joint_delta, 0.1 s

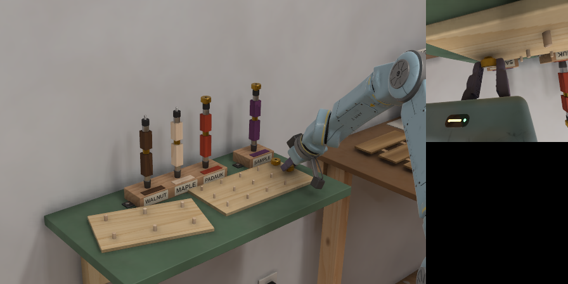R joints 43 49 24 89 16 11 -53, 695 -275 909, 66 0 -75, 0 100 0, 25. Torso joints 494. Base. Camera -317 831 1598, 70 -60 -39, -64 -77 1

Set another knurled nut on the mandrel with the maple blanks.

R491478490494494528505491 B500500500
